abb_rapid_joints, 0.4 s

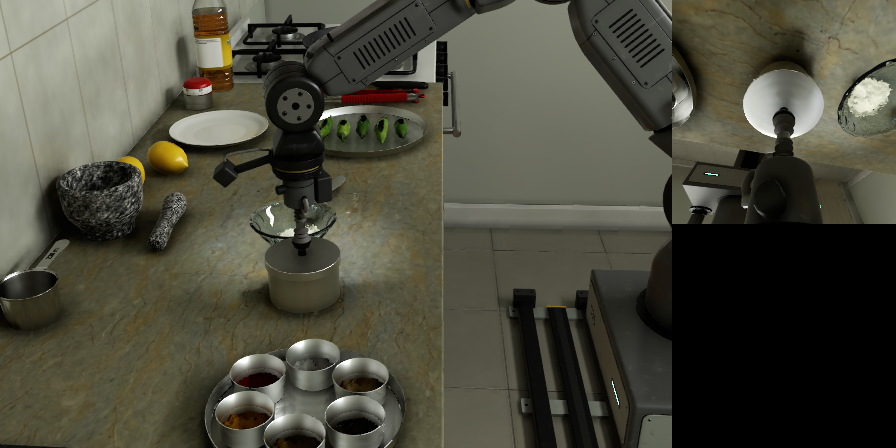R joints 34 37 40 93 -27 59 165, 568 -47 86, 1 0 -100, 49 -87 0, 0. Torso joints 499. Camera 395 906 607, 12 -88 -46, -99 -11 -4
MoveAbsJ [34.3,37.3,39.9,93.4,-27.1,59.0,164.6], vmax, fine, tool0;
g_MoveTo 0.0;
Set_torso [499.3];

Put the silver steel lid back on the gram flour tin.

MoveAbsJ [31.1,38.6,35.4,93.9,-25.9,56.1,163.7], vmax, fine, tool0;
Set_torso [498.3];
